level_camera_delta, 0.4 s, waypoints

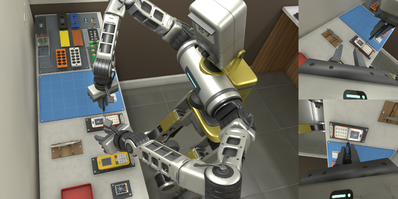R -78 898 661, 0 100 0, -80 1 -60, 16. L -65 867 500, -58 64 50, 66 0 76, 34. Base. Camera 1006, 10 78 61, 99 -12 0

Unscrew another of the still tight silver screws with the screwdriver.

R499501499500392500485 L500500500 B500500500
